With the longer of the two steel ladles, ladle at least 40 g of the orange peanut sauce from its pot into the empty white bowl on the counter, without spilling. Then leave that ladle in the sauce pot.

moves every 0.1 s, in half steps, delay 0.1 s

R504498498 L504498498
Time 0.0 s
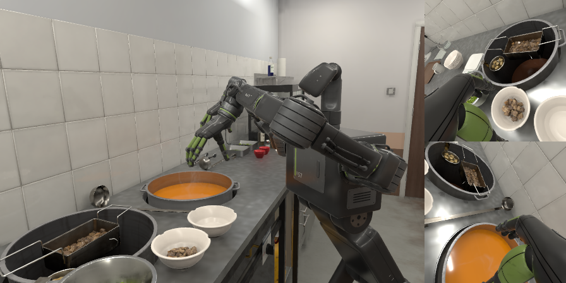C511 R504549560500600500405500470096t515488623i521606624m504606625r487607622l472604602e565548611 L495557463500600500595500531096t515512623i521394624m504394625r487393622l472396602e544522399

Rt507504501i500503499m500501500
Rt537527501i501509496m500509499r500504499
Rt558557487i503525486m500522495r499513495l497504497
Rt552582467i505531479m500539482r497528485l494509493
Rt512589453i505530475m500536479r495531480l490516486
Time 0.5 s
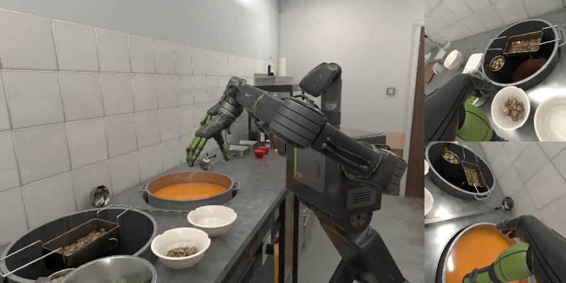C511 R504549560500600500405500470083t563523620i523621617m504622623r487615619l471605602e565548611 L496557463501600500595500531096t515512623i521394624m504394625r487393622l472396602e544522399

Rt487564463l491516485
Ri501505495m501507493r498510491l494508492
Rt488510495i500500499m501500500l497503496
Ri499480512m500488509r500496503l499500499
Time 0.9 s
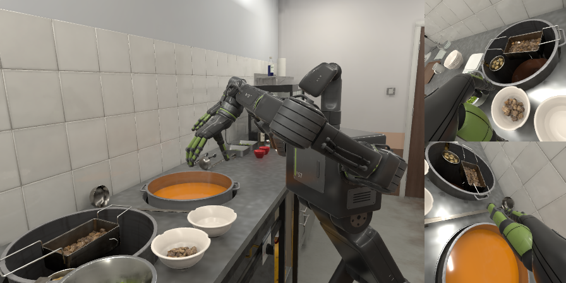C511 R504549560500600500405500470031t562600576i526641600m504651604r483642600l462618591e565548611 L496557463501600500595500531096t515512623i521394624m504394625r487393622l472396602e544522399

Rt501498502i497457513m500464515r502477513l501492504
Rt504496503i497448504m500445509r503454513l504473508
Rt504495503i498460494m500451500r503451504l506458502
Rt504497501m500468492r502462495l505464495
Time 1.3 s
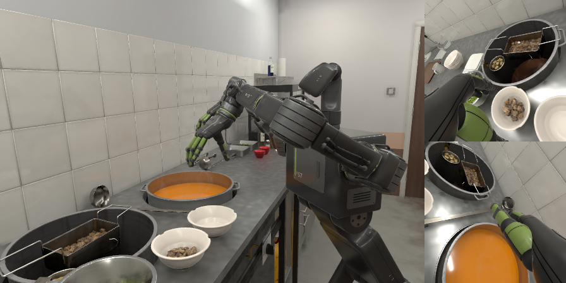C511 R504549560500600500405500470000t562598578i523593611m504605618r485608615l464599600e565548611 L496557463501600500595500531096t515512623i521394624m504394625r487393622l472396602e544522399

Ri500493496r501481494
Rt501499500
Rt500499501r500496497l500496499
Rl496495503
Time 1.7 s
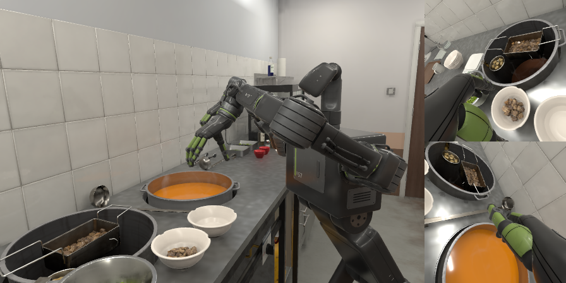C511 R504549560500600500405500470000t565596579i523581605m504584611r487581608l468571593e565548611 L496557463501600500595500531096t515512623i521394624m504394625r487393622l472396602e544522399

Rl498493500
Rl499491497
Rl501491497
Rl502492496
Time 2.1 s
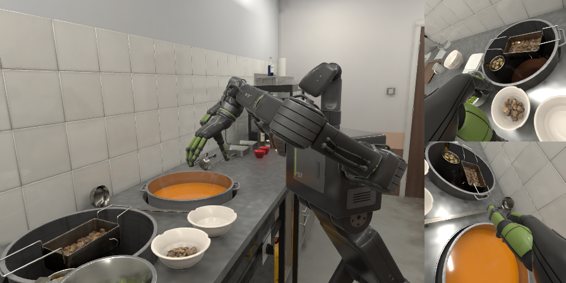C511 R504549560500600500405500470000t564595580i523581605m504584611r486579606l466562592e565548611 L496557463501600500595500531096t515512623i521394624m504394625r487393622l472396602e544522399

Rl502493496
Rl503493495
Rl503493495
Rl502494495
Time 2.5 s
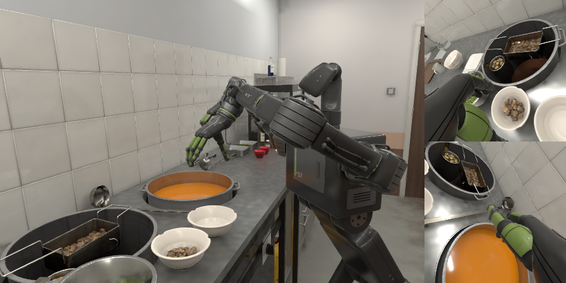C511 R504549560500600500405500470000t564595580i523581605m504584611r486579606l469553587e565548611 L496557463501600500595500531096t515512623i521394624m504394625r487393622l472396602e544522399

Rl502494494
Rl502495494
Rl502495494
Rl502496494
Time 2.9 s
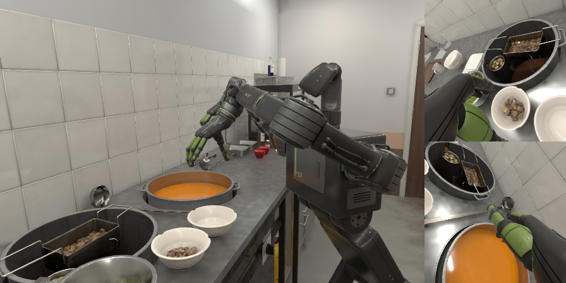C511 R504549560500600500405500470000t564595580i523581605m504584611r486579606l472546580e565548611 L496557463501600500595500531096t515512623i521394624m504394625r487393622l472396602e544522399

Rl502496493
R504496498l502497493
R504494495l501497493
R504494495l501498493
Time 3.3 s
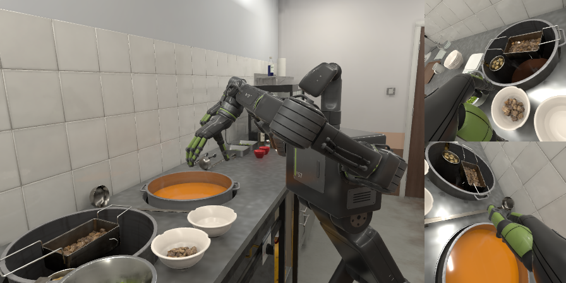C511 R504549560500600500405500470000t564595580i523581605m504584611r486579606l474541571e565548611 L496557463501600500595500531096t515512623i521394624m504394625r487393622l472396602e544522399

Rl501498493
Rl501499493
Rl501499494
Rl500500494
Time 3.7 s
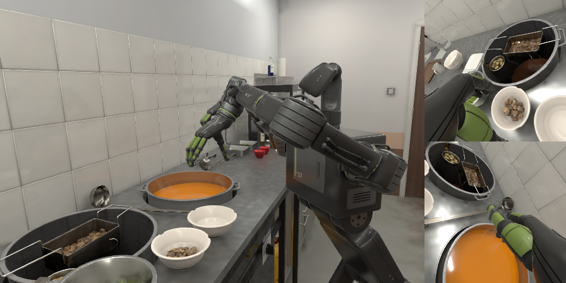C511 R504549559500600500405500470000t564595580i523581605m504584611r486579606l476539563e564548611 L496557463501600500595500531096t515512623i521394624m504394625r487393622l472396602e544522399

R498500496500498500500l500499495
R484508490500490500500l500499495
R463518481501480497500
R442532471501472497500
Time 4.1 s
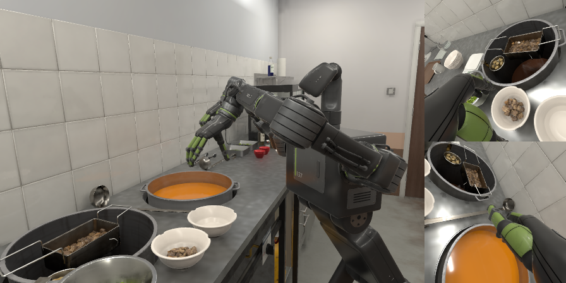C511 R501550558500600500406500465000t564595580i523581605m504584611r486579606l476538556e560550611 L496556463500600500595500531096t515512623i521394624m504394625r487393622l472396602e544522399

R427550459501464497500
R419568447500458496500
R413584437501456497500
R415600427500454500500
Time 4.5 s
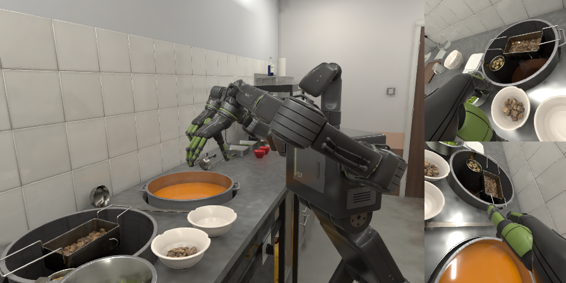C511 R484564549504600501420504440000t564595580i523580605m504584611r486579606l476538555e542558606 L495557463500600500595500531096t515512623i521394624m504394625r487393622l472396602e544522399

R425614420500452500500
R439622417500454500500e430554453
R454624416501458502500
R468614422500462504500
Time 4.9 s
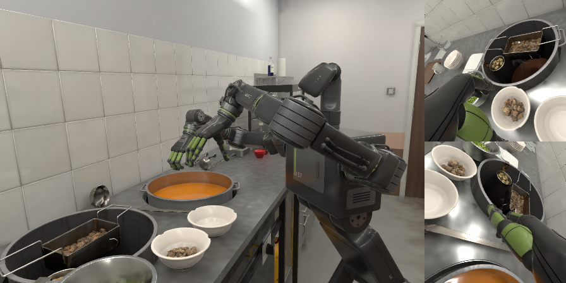C511 R467590532505600503447506416000t564595580i523580605m504584611r486579606l476538555e526570596 L495557463501600500595499531096t515512623i521394624m504394625r487393622l472396602e544522399

R482600430500468504500
R492578446500476504500
R499550462499484503500
R502524481501492502500
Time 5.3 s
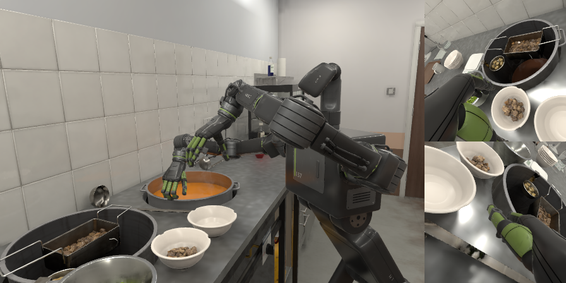C511 R463610518503600505467505406000t564595580i523580605m504584611r486579606l476538555e520580588 L495557463501600500595499531096t515512623i521394624m504394625r487393622l472396602e544521399

hold
hold
hold
hold
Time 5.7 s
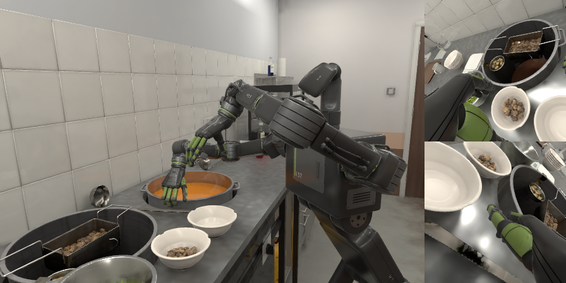C511 R463612517502600505469506405000t564595580i523580605m504584611r486579606l476538555e520580588 L496557463500600500595500531096t515512623i521394624m504394625r487393622l472396602e544521399

R502504499
R503514501
R504526503
R503536505
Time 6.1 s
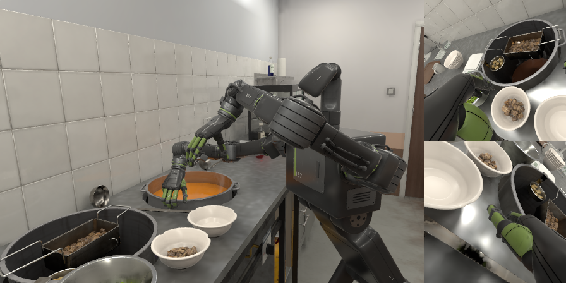C511 R463616517502600505468506405000t564595580i523580605m504584611r486579606l476538555e521581588 L495557463501600500595499531096t515512623i521394624m504394625r487393622l472396602e544522399

R503544505
R503548505
R502542504
R503532501
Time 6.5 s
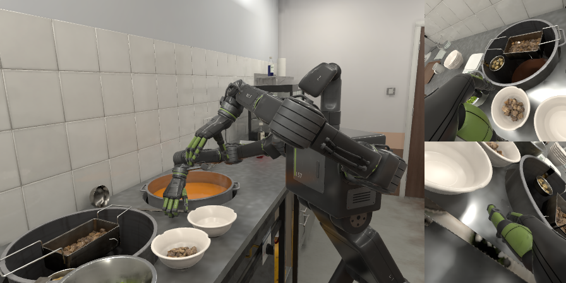C511 R463626519502600505468506405000t564595580i523580605m504584611r486579606l476538555e523584589 L496557463501600500595499531096t515512623i521394624m504394625r487393622l472396602e544522399

R504522498
R504512498
R504508500500500500500
hold
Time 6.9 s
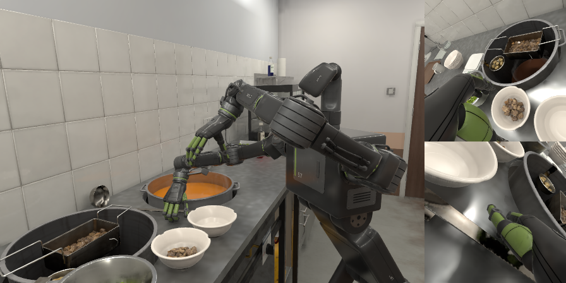C511 R463629519501600504468504405000t564595580i523580605m504583609r486579606l476538555e523585589 L496556463500600500595500531096t515512623i521394624m504394625r487393622l472396602e544522399

hold
R505506506
R506506512
R511504521e509488513
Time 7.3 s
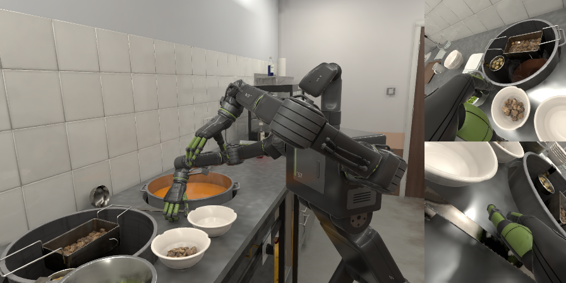C511 R463629520501600504468504405000t564595580i523580605m504584609r486579606l476538555e524585590 L496557463501600500595499531096t515512623i521394624m504394625r487393622l472396602e544522399

R512502528e514486518
R514502531e514484518
R513502529
R510500524
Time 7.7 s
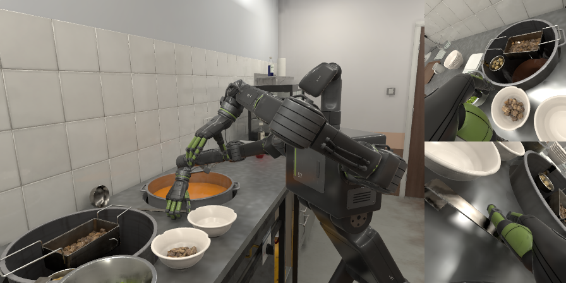C511 R465629526501600504468504405000t564595580i523580605m504584610r486579606l476538555e528581594 L496557464501600500595500531096t515512623i521394624m504394625r487393622l472396602e544521399

R508500516
hold
hold
hold
Ri499487493m500499501r501486492l495507502 L504498491
